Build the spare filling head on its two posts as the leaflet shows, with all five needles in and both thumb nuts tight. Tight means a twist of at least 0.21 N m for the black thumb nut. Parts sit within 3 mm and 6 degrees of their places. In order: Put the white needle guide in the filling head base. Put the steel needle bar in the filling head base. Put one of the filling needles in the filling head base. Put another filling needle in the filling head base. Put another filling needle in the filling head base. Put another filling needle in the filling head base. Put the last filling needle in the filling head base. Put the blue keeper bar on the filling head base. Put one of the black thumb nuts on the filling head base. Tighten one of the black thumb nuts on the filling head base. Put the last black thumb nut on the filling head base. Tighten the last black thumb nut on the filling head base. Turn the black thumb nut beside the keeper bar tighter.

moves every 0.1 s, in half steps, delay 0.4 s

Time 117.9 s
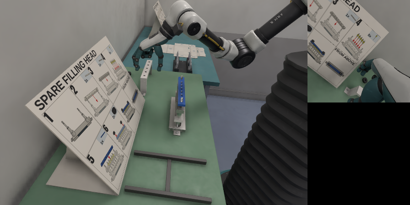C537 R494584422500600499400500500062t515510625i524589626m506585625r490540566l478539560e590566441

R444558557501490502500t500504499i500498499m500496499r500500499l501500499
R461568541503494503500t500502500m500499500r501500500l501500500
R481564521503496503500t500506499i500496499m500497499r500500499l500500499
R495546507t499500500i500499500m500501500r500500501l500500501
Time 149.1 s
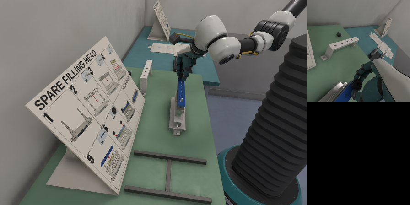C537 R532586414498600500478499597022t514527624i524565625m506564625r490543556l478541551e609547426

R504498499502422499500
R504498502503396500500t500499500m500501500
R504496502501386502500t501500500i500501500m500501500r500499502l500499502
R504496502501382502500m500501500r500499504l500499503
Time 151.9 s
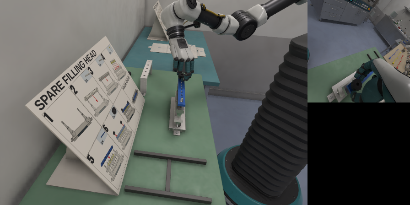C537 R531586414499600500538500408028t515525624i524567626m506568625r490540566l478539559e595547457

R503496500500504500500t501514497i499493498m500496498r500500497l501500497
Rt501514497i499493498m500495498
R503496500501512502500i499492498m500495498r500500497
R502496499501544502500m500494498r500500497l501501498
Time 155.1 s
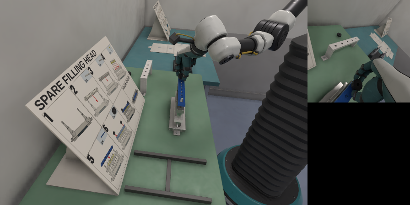C537 R531586414498600500477500597025t513526624i524565626m506566625r490543556l478542551e609547426

R506496501503390500500t501500500i499502500r500498506l500499503
R504496502501384502500t501500500r500500505l501498506
R503496500501380502500t501500500r500500503l501499503
R503496500501380502500r500500502l500500503
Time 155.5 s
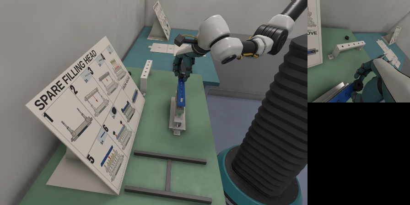C537 R531587414499600500447500585032t513523624i524569626m506570625r490542557l478542551e616558431

R502496499501380502500r500500502l500500502
R502496499500380500500r500500502
R502496499500380500500r500500502
R504496499500380500500l500500501
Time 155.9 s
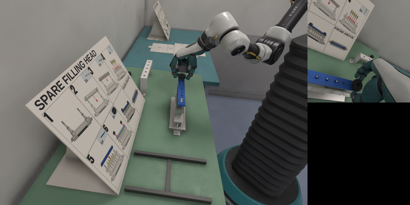C537 R531587414499600500402499522033t514523624i523571626m506570625r490541562l479540557e623569445

R504496499502380499500
R502494499500382497500r500499501l501499501
R502494499500382497500
R502494499499388498500
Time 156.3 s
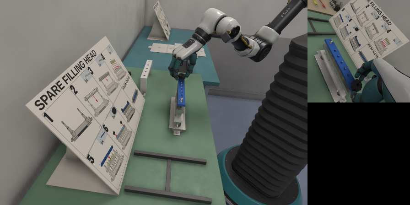C537 R531587414498600501418499443033t514523624i523571626m506570625r490541565l478540558e616569463

R503494500499396498500
R503494500500406497500
R504492499499436498500
hold
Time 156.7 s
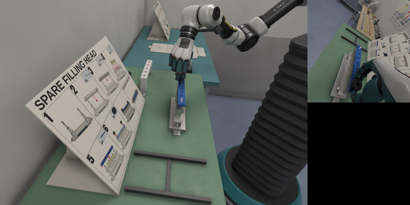C537 R531587414498600501484501401033t514523624i523571626m506570625r490540566l479539560e603557466

R506496501500494500500
hold
hold
Rt501504500i500495500m500496500
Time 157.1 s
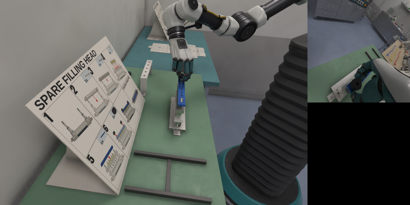C537 R531587414498600500538500407033t514523624i523571626m506570625r490540566l479539560e595547458

R503496497500502500500
R504494499500504500500i500494500m500495501
Rt500498500i500494500m500495500
R504496502500504500500i500499500m500495500
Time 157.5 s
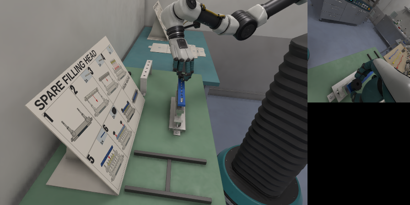C537 R531587414499600500538500408032t514523624i523571626m506570625r490540566l479539560e595546457

Rt500502500i500498499m500499499
R504496502t501509499i499495498m500497498r500500499l500500499
R504496502500510500500t501514497i499492498m500494497r500500497l500500497
R504496502500542500500t501510498i499494498m500495498l501500497
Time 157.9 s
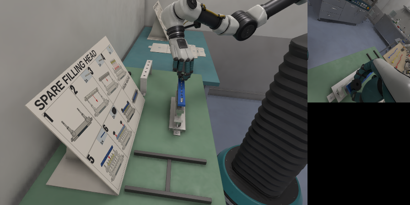C537 R531586414499600500537500407026t515524624i524565626m506564626r490540566l479539560e595547458

R504496502500578500500r500500497
R504496502498602501500m499495498r500500497l501501497
R503496500498612501500t502510498i499493499m499494498
R504496499498616501500t503512497i499492498m499493497r500500497l500500498
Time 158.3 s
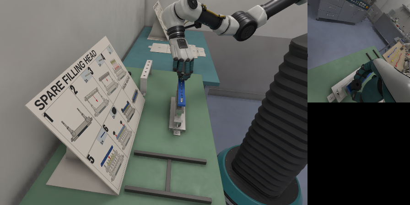C537 R531587414499600500531500405023t514526624i524564625m507564625r490540564l479539558e597550461

R503496497498620501500m500492497r500501497l500500498
R503496497498620501500l500500498
R503496497498620501500r500501498l500501498
R504496499500620500500r500501498
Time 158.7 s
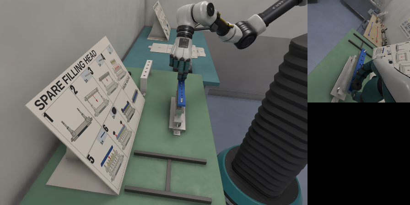C537 R531587414499600500463500407023t514526624i524564626m506564625r490540561l479540555e609564468

R504496499500620500500
R503496497500620500500
R503496497500620500500t504512497r500501499l500501499
R503496497502620499500
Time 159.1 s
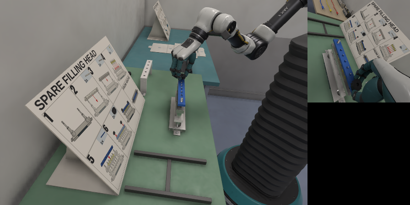C537 R531587414499600499407499463022t514526624i524564625m506564625r490541558l479540552e621570455

R503496497502618499500
R502496496502616499500
R503496495500610500500
R503494497500588500500
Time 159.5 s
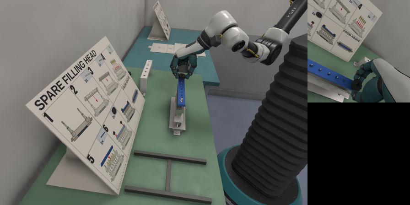C537 R531587414499600498410500543022t514526624i524564625m506564625r490542556l478541551e621565438

R503494497502548499500
hold
hold
R503494497500500500500
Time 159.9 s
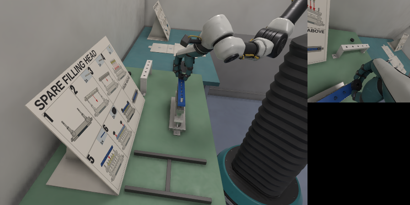C537 R532587414498600499465500594022t514526624i524564625m506564625r490542556l478541551e611549427

hold
Rt503511498i499494499m500495499r500501500
Rt501504499i500498499m500498499
R502496496499498498500t500499500i500501500m500501500r500499500
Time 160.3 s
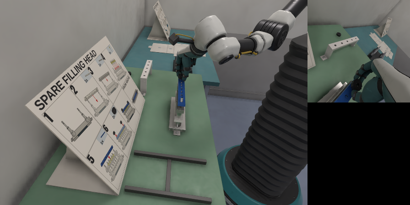C537 R532587414498600500478500598022t514526624i524563625m506563625r490542556l478541551e609547426

R502496496499496498500t500497500i500503500m500503500r500499500
R503496497500492500500t500496500i500503500m500503500
R503496497500462500500
R503496497500428500500t501500500
R503496500503402500500t500501500
R504496502503388500500m500500499
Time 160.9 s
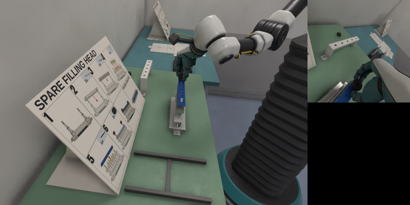C537 R531587414499600500477500597027t514524624i524566626m506566625r490542556l478541551e609547426

R504496502501382502500t500501500
R503496500501380502500i500502500m500502500r500500501l500500501
R503496500501380502500t501500500i500503500r500500503l500499503
R502496499501382502500r500499504
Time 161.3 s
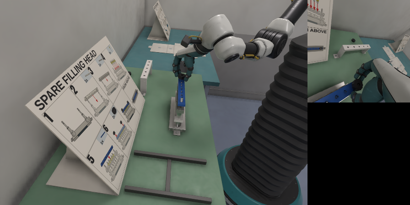C537 R531587414499600500433500574030t514523624i524568625m506568625r490542556l478541551e619561434

R502496499500380500500r500499507l501498505
R503496497500380500500i499500500m500501500l500500503
R504496499500378500500r500499504l500500503
R504496499500380500500r499500502l500500502
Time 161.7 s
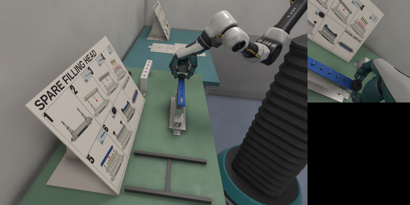C537 R532587414499600500400499501031t514523624i524570625m506570625r490542558l478541553e622570450

R503496500499382498500
R503496500500384497500r500500501l501499502
R500494500500388497500
R502492499499396498500
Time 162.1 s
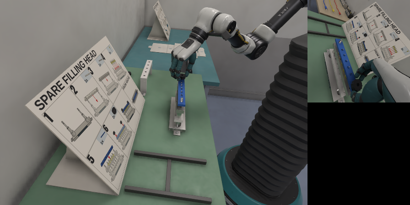C537 R532587414498600501432499427032t515523624i523570625m506571625r491540565l478540557e613566466

R502492499499406498500
R504494499500436500500
R506494501500472500500
hold
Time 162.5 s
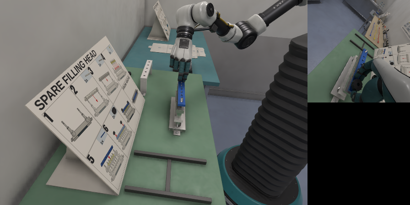C537 R531587414498600501503501400032t515523624i523570625m506571625r490540566l479539559e599554463

R504496502
hold
Rt500504500i500495500m500496500
R503496497500502500500
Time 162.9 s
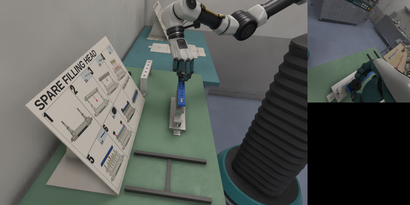C537 R532587414499600500539500408032t515523624i523570625m506570625r490540566l479539559e595547458

Ri500495500m500496501
R503496500500504500500t500498500i500495500m500496500
Ri500499500m500495500
Rm500494500
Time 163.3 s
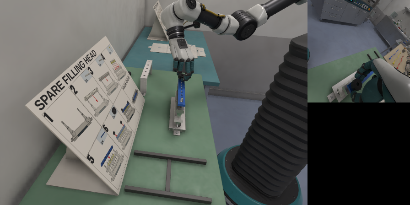C537 R531587414499600500539500408028t515525624i523568625m506569625r490540566l479539559e595547457

R504496502501502502500t501504500i500497499m500499499
R504496502500504500500t501509499i500494499m500497498r500500498l500501499
R503498503500522500500t501514497i499492498m500495497r500500497l500500497
R501498502500554500500t501509498i499494498m500495498l501500497
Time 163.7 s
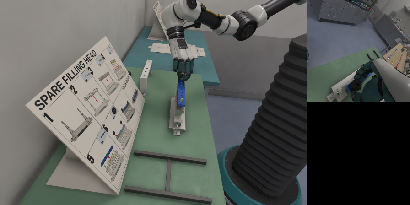C537 R531587414499600500537500407026t515523624i524565626m506564626r490540566l479539559e595547458

R504496502500584500500t501509498i499493498r500500497l501500497
R504496502498602501500t502510498m500494498r500500497
R503498500498610501500t502512497i498491497m499493497r500500497l500500498
R504498499498616501500t503512497r500500497l500500498
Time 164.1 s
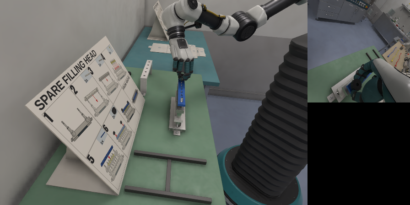C537 R531587414499600500527500404023t514526624i524564626m506564625r490540564l479539557e598551462

R504496499498620501500l500500498
R504496499498620501500r500501497l500501498
R502496499498620501500
R502496499500620500500
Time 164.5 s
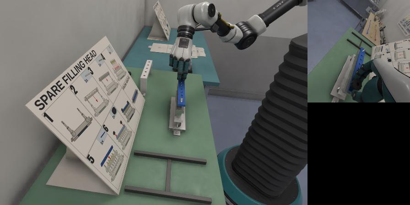C537 R531587414499600500460500409023t514527624i524564625m506564625r491540560l479539554e610564468

R504496499500620500500t503512497i499492498m500494498r499501499l500501499
R503496497500620500500
R503496497500622500500
R503496497502620499500r500502499l500501499
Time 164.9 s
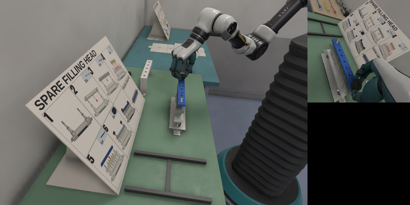C537 R531587414499600499406499467023t514526624i524564625m506564625r491541557l479540552e621570454

R503496497502620499500
R503496497502614499500
R503496497500608500500
R504496499500582500500
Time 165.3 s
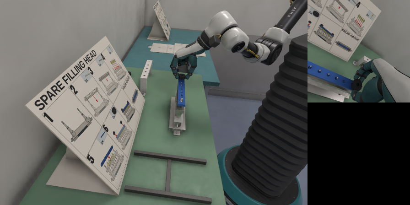C537 R532587414499600498412500547022t514526624i524564625m506564625r490541557l478541551e620564437

R504496499502542499500
Rt505513497i498492498
hold
R503496497500500500500
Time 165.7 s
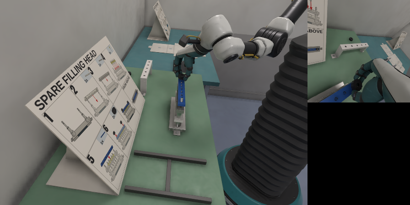C537 R531587414498600499468500595022t513526624i524563625m506564625r490543556l478542551e610549427

hold
hold
Rt503509498i499494498m500496499
R502496499500502500500t501503500i500498500m500499500
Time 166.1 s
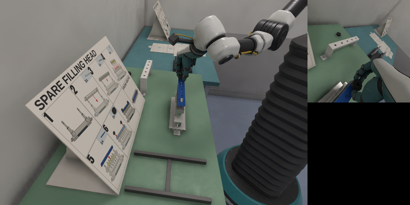C537 R532587414499600500478500598023t514526624i524564626m506564625r490543556l478542551e609547426

Rt500499500i500501500m500501500
R502494499500500500500t500497500i500503500m500503500
R503486497t500495500i500506500m500506500
R504474499t501490500i500513499m500512499r500499502l500499501
R504462499t501494500i500510499m501510499r500498506l501498505
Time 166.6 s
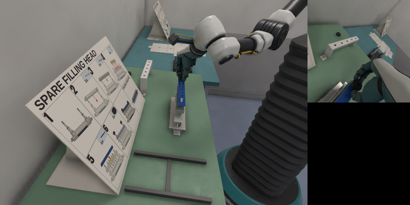C537 R532587414499600500479500598025t514525624i524565626m506565625r490543556l478542551e609546426

R504454502i500505500m501505500r500499504l500498504
R503458500r500497504l501498506
R503470500r500498504
R503482500l501500504
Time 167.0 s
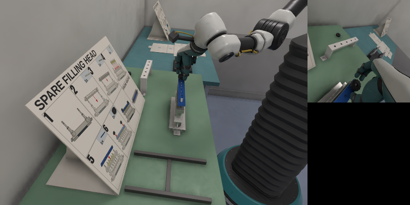C537 R532583414499600500479500598044t515517624i524576625m506576625r490542558l478541552e609546426

Rl500500502
Rr500500502
Rr500501501
Rr500501501
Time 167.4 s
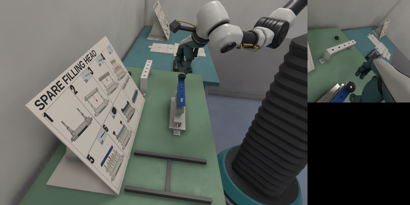C537 R532577414499600500479500598044t515517624i524576626m507577625r490539564l479539558e608544425

B501499505
B505494518
B510489536
B514485551
B516482560
B516482560
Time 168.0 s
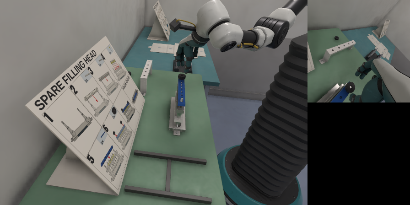C537 R532577413499600500478500597044t515517624i524576626m507577625r490540566l479539559e607544424

B514484553
B511488539
B506494521
hold
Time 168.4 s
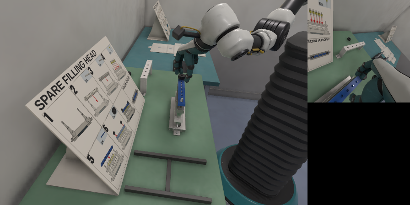C537 R527577390499600500463500593044t515517624i524576626m507577625r490540566l479539559e600544411

hold
hold
hold
hold
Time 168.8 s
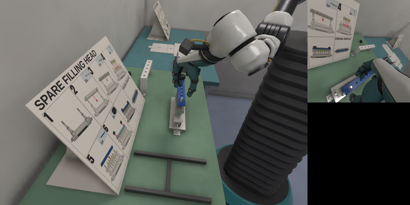C537 R527577374499600500454499589044t515517624i524576626m507577625r490540566l479539559e599545405

hold
hold
hold
hold
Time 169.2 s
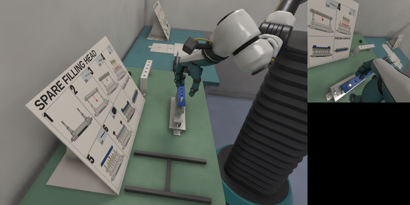C537 R528577375499600500454500589044t515517624i524576626m507577625r490540566l479539559e598544405

hold
R494500515500496500500
R483502535500490500500
R469508563500484500500
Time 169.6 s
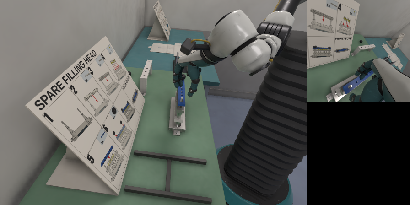C537 R527577375499600500454500589044t515517624i524576626m507577625r490540566l479539559e598544405

R459510581500478500500
R450514596500474500500
R447514599500472500500
R447514602500470500500
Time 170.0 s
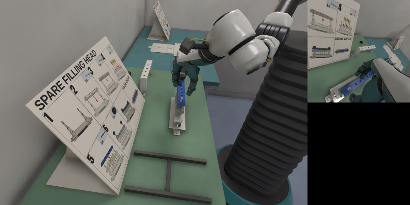C537 R525578379499600500451500587044t515517624i524576626m507577625r490540566l479539559e597549410

R447514602501470502500
R447514602501470502500
R447514602500472500500
R447512602500472500500
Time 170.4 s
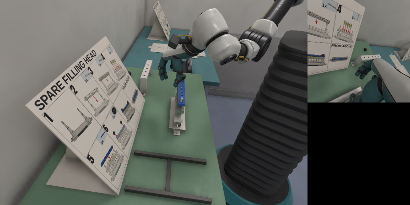C537 R514581397500600499436500577044t515517624i524576626m507577625r490540566l479539559e592558427

R447514602500472500500
R447514599500472500500
R447514602500472500500
R447512602500470503500
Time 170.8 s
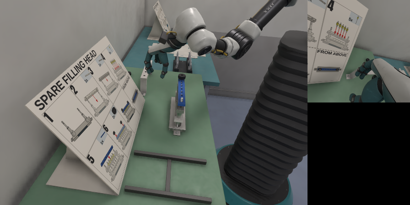C537 R503585418500600500422500562044t515517624i524576626m507577625r490540566l479539559e586562449

R447512602500470503500
R446512600500472500500
R447514602500472500500
R447520599500472500500
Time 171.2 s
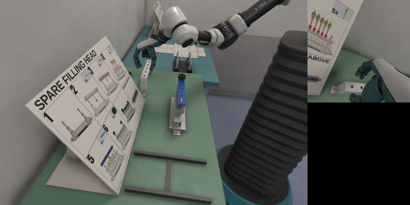C537 R492589438500600500411500545044t515517624i524576626m507577625r490540566l479539559e580557473

R452528592500474503500
R462546573500480503500
R472562554501486502500
R488560526500492500500
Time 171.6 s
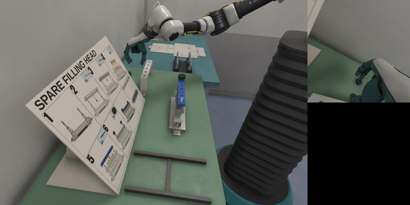C537 R480592458500600500403500526044t515517624i524576626m507577625r490540566l479539559e577547489

R498546510
R504524499
hold
R504498499
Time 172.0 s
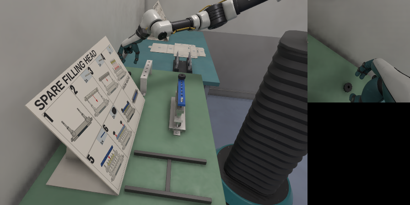C537 R472602472500600500401500513044t515517624i524576626m507577625r490540566l479539559e576546487

hold
hold
R503506497
R502518496
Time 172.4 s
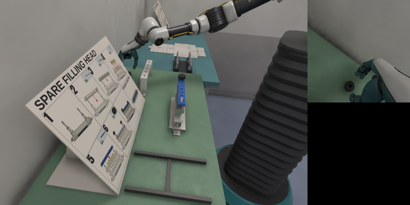C537 R472607472500600500401500513044t515517624i524576626m507577625r490540566l479539559e576548485

R501528494
R502532496
R503530497
R504522499
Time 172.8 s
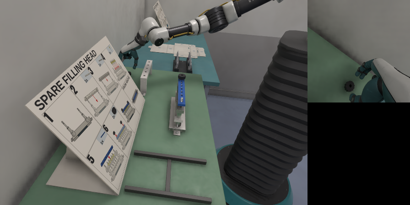C537 R472608472500600500401500513044t515517624i524576626m507577625r490540566l479539559e576549483

R504510499
hold
hold
hold
